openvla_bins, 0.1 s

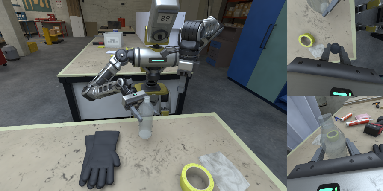R 16 82 567, 55 64 -53, -82 27 -51, 63. L 152 -31 559, -4 86 51, 32 -47 82, 28. Camera 523, 3 -86 -51

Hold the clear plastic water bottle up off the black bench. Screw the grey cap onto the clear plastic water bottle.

149 128 135 128 120 124 134 132 128 127 128 112 119 43
